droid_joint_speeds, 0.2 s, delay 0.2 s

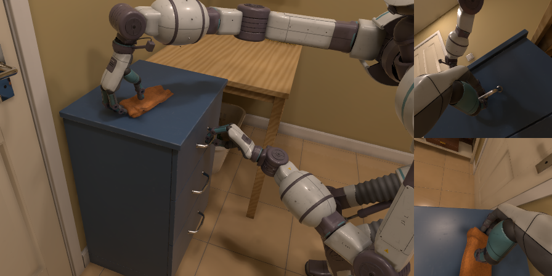R joints 125 10 -85 54 83 -83 -4, 919 28 257, -26 -38 -89, 63 63 -45, 51, tips 22 22 153, 30 94 155, 6 93 154. L joints 34 13 -44 113 -80 -34 81, 653 -100 73, 87 -19 -46, -45 10 -89, 0, tips 22 -53 151, 29 -67 154, 6 -62 153. Torso joints 283. Base. Camera 587 892 759, 7 -82 -56, -98 -15 10

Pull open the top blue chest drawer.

[0.12, -0.05, 0.02, -0.13, 0.11, -0.03, -0.12, 0.51, 0.000, -0.002, 0.000, 0.000, 0.006, 0.000, 0.000, 0.002, 0.000, 0.00, -0.01, 0.00, -0.01, 0.00, 0.00, -0.01, 1.00, 0.000, 0.000, 0.000, 0.000, 0.005, 0.002, 0.000, 0.000, 0.000, -0.001, 0.000, 0.000, 0.00]
